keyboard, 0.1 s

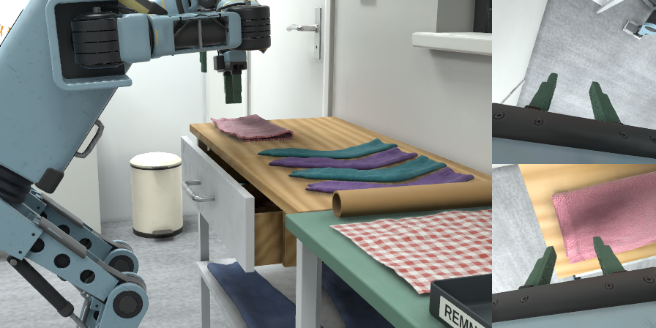R -34 237 1793, 4 99 -14, 32 -14 -94, 58. L -99 180 2071, 0 100 0, -87 0 -49, 50. Base. Camera 1085, 0 22 97, 100 0 0

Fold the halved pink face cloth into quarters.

R> f1 s1
